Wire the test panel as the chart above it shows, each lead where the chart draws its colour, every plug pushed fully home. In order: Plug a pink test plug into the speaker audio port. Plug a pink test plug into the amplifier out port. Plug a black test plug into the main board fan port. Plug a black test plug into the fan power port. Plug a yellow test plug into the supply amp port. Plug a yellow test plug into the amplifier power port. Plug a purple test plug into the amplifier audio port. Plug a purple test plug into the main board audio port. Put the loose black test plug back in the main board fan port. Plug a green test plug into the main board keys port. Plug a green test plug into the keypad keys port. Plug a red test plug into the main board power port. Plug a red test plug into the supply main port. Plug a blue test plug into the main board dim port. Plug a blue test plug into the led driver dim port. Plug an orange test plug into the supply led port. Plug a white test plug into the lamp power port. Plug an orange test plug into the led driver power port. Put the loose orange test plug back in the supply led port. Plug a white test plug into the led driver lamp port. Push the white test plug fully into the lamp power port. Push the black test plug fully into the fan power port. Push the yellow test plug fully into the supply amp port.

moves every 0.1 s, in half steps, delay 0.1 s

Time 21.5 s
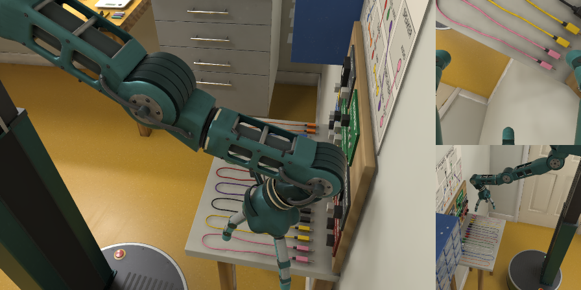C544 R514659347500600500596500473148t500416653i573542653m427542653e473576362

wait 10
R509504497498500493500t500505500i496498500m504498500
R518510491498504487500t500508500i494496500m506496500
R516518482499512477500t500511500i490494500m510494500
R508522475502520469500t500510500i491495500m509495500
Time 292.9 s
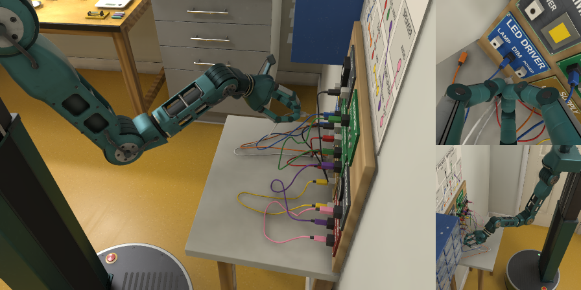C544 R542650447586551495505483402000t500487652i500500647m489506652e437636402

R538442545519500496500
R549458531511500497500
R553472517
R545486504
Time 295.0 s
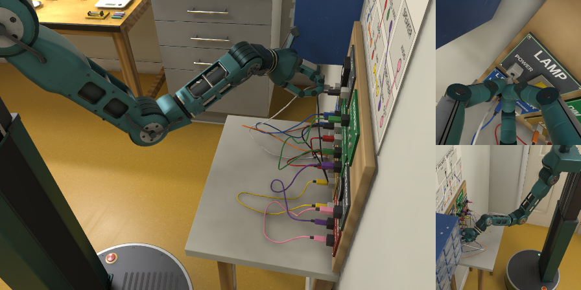C544 R557641452587550496502489401000t500487652i500500647m489506652e451629408

R507500497
R507500497
R507500497
hold
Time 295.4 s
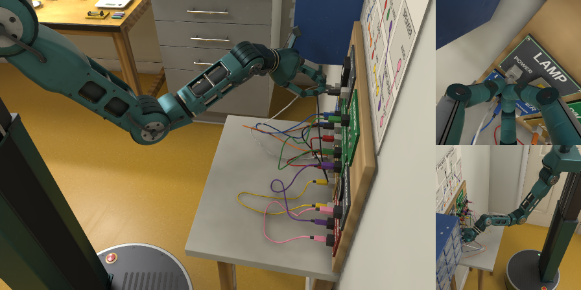C544 R558641452587550496502489401000t500487652i500500647m489506652e452628408

hold
hold
R508500498t500514493i493496496m518489489
R512500496m518489488
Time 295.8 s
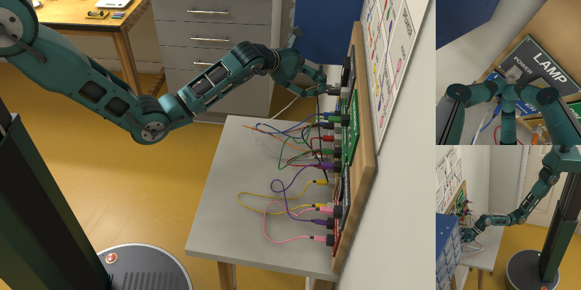C544 R558641452587550496502489401000t500487652i500500647m489506652e452628408

R517500496
R518502495i493496495
R520504494
R523504493
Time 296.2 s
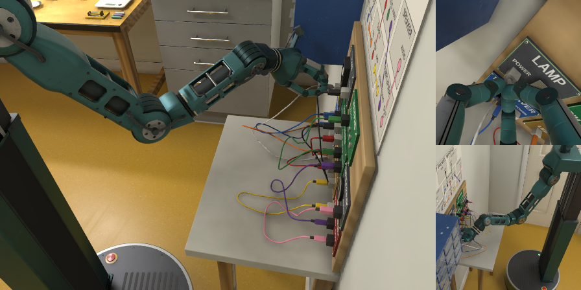C544 R560641452587550497502490401001t500487652i499500647m489506652e453627409

hold
hold
hold
R512502496
R508502498t500510495i495497497m514491492
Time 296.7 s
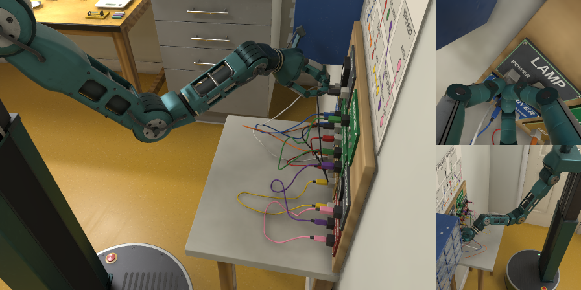C544 R560641452587550497502490401001t500487652i499500647m489506652e454627409

R504502498t500504499i498499499m505497498
R498502499t500499500i501500500m499500500
R491496499t500499500i501501500
R478488501t500501499i500500499m501499499
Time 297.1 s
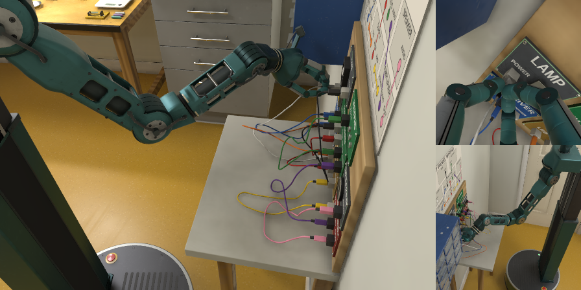C544 R559641452587550496502489401003t500485653i500500647m488507653e452628408

R459480505t500501499i501500500m501500499
R443474509t500497500i506504502m497501500
R427478515t500495500i513507504m495503500
R419486520497498501500i514508505
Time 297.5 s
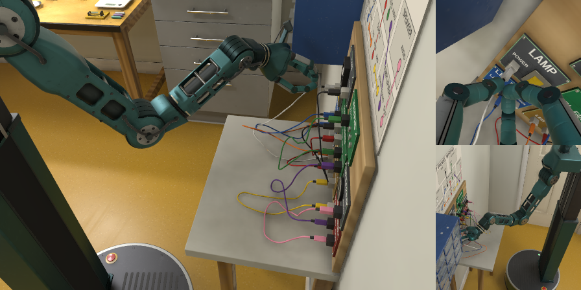C544 R548636453587550496502490401010t500483653i505503648m486508652e445632408

R416498525489494503500i511506504
R416510528478490505500t500499500
R425522526466486505500i504502501
R436530523460482508500
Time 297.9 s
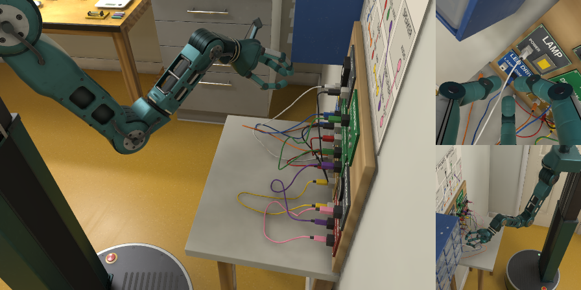C544 R529639459586551495511471405022t500481652i516509652m483510653e437635408

R456528517465484506500
R474522512475488506500
R487512506
hold
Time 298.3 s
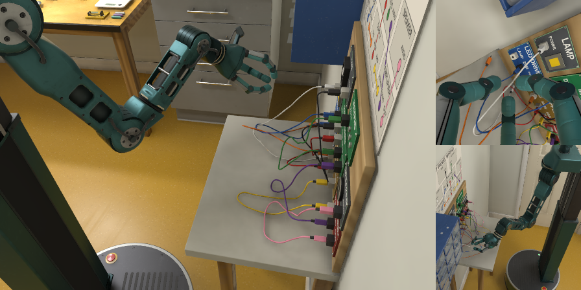C544 R523643462585553493519458411023t500481652i517510652m483510653e435635410

R500500500500500500500
hold
R499500497t500503500i498499500m503499500
R491496487500498504500t500504500i496498500m504498500
R483494475499496509500t500502499i498499499m502499499
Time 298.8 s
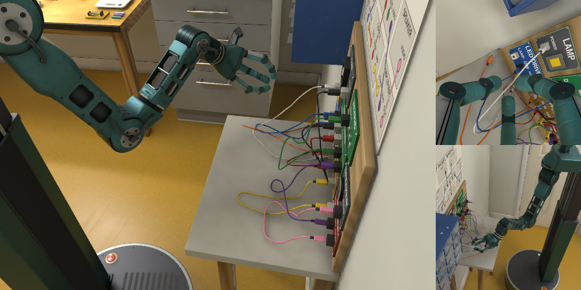C544 R523642461584554493520458412019t500483652i516509652m485509653e435635410

R468490454499494516500t500506497i492496496m508495496
R457486437499492521500t500504500i497498500m504498500
R454490424499490523500t500502501
R455500417500488526500t500501502i500500502m501500502
